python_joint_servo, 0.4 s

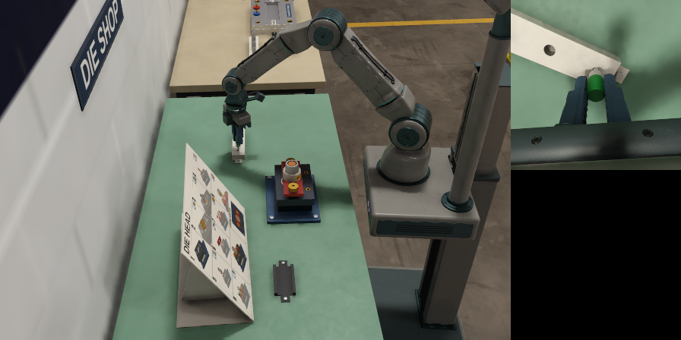R joints 14 39 1 94 -1 47 -49, 598 -132 71, 1 0 -100, -58 81 -1, 16. Torso joints 538. Base. Camera 365 1414 1155, 9 -78 -62, -100 -9 -3
arm.servo_j([0.251, 0.674, 0.016, 1.633, -0.016, 0.823, -0.848])
arm.gripper.move(0.016)
torso.move(0.538)
base.move(0.000, 0.000, 0.000)

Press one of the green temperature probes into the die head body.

arm.servo_j([0.242, 0.509, 0.003, 1.792, -0.009, 0.837, -0.798])
arm.gripper.move(0.000)
